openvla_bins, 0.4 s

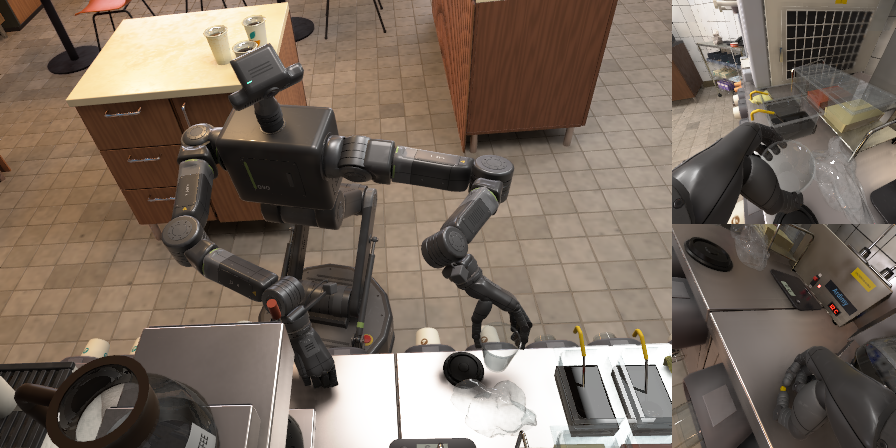R -24 344 1186, 12 70 70, 49 58 -66, 1, tips 17 35 106, 18 58 107, 6 43 75, -10 40 66, -21 39 59. L 329 238 1057, 6 98 19, -99 3 13, 65, tips 15 -7 124, 21 -88 125, 4 -85 125, -12 -81 121, -28 -83 109. Camera 1071, -12 -70 -71

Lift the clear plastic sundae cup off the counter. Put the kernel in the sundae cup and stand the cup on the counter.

128 128 128 128 128 128 0 128 128 127 128 128 127 128 128 127 128 128 128 128 128 128 84 128 135 135 166 166 133 128 128 128 128 128 128 128 128 128 128 128 128 128 128 128
